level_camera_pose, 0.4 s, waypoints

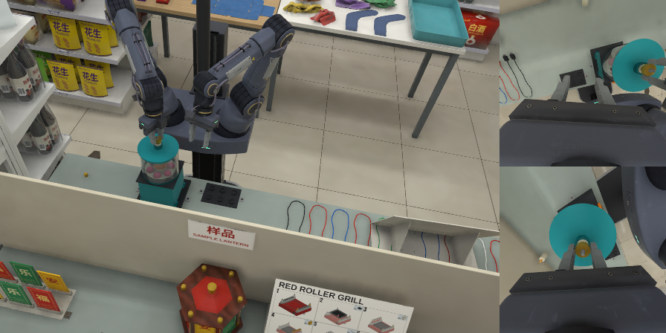R -254 1126 1150, 1 100 -1, 57 1 82, 29. L -95 1074 1095, -10 98 -18, -87 0 49, 48. Base. Camera 1457, 6 74 68, 100 -8 0
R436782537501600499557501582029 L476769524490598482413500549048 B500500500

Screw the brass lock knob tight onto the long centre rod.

R436781538501600498579501561040 L476768524
